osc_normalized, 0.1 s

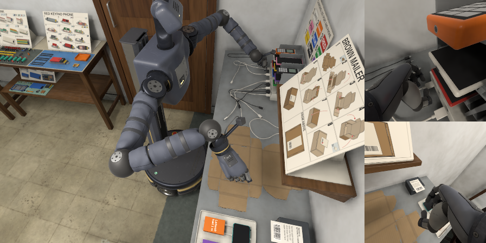R 500 -398 1048, 24 24 -94, 71 -71 0, 13, tips 17 28 106, 17 67 108, 6 43 74, -10 40 66, -22 39 60. L 518 575 805, 44 8 -89, 11 -99 -3, 11, tips 17 -29 106, 18 -65 108, 7 -43 70, -10 -41 61, -22 -40 55. Base. Camera 471 -806 1804, -27 58 -77, 93 35 -6

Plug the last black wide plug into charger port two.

[0.000, 0.000, 0.000, 0.000, 0.000, 0.000, 0.73, 0.000, 0.000, 0.000, 0.000, 0.000, 0.000, 0.000, 0.000, 0.000, 0.000, 0.000, 0.000, 0.000, 0.000, 0.000, -0.056, 0.033, 0.081, 0.000, -0.002, 0.069, 0.78, 0.000, 0.000, 0.000, 0.000, 0.000, 0.000, 0.000, -0.005, 0.012, 0.000, 0.000, 0.000, 0.000, 0.000, 0.000, 0.000, 0.000, 0.000]
